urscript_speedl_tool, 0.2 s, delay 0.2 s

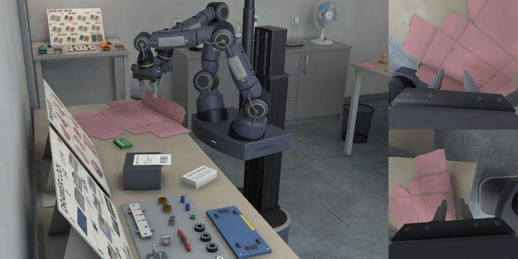R -178 550 2046, -31 95 -5, 82 29 49, 30. L -182 534 1809, 7 99 9, -88 2 47, 46. Base. Camera 659, 0 35 93, 100 -1 0

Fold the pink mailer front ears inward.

speedl(in_tool([0.081, 0.004, 0.022, -0.03, 0.17, -0.02]), a=5) # right
rq_move(185) # right
speedl(in_tool([-0.049, -0.204, 0.025, -0.27, 0.58, -1.41]), a=5) # left
rq_move(175) # left
set_base([0.000, 0.000, 0.00])
